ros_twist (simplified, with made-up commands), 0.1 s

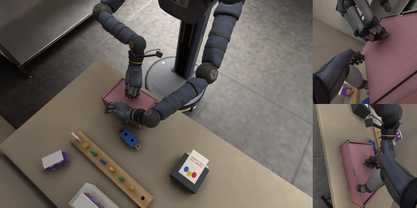R 530 61 87, 14 -21 -97, 73 68 -4, 69, tips 15 4 125, 20 88 126, 4 89 125, -12 90 122, -27 91 108. L 679 82 57, 35 -37 -86, 13 93 -35, 70, tips 15 -4 124, 21 -89 125, 4 -89 125, -12 -90 122, -27 -91 108. Base. Camera 863 446 898, -37 -27 -89, -61 79 1

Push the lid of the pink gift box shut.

right_twist: {linear: {x: 0.014, y: -0.022, z: 0.077}, angular: {x: -0.03, y: 0.00, z: 0.08}}
right_gripper: {position: 0.068}
right_thumb: {thumb_x: 0.000, thumb_y: 0.000, thumb_z: 0.000}
right_index: {index_x: 0.000, index_y: 0.000, index_z: 0.000}
right_middle: {middle_x: 0.000, middle_y: 0.000, middle_z: 0.000}
right_ring: {ring_x: 0.000, ring_y: 0.000, ring_z: 0.000}
right_little: {little_x: 0.000, little_y: 0.000, little_z: 0.000}
left_twist: {linear: {x: 0.038, y: 0.002, z: 0.079}, angular: {x: 0.00, y: 0.00, z: 0.00}}
left_gripper: {position: 0.056}
left_thumb: {thumb_x: 0.000, thumb_y: -0.065, thumb_z: 0.000}
left_index: {index_x: 0.000, index_y: 0.065, index_z: 0.000}
left_middle: {middle_x: 0.000, middle_y: 0.061, middle_z: 0.000}
left_ring: {ring_x: 0.000, ring_y: 0.061, ring_z: 0.000}
left_little: {little_x: 0.000, little_y: 0.081, little_z: 0.005}
cmd_vel: {linear: {x: 0.000, y: 0.000}, angular: {z: 0.00}}
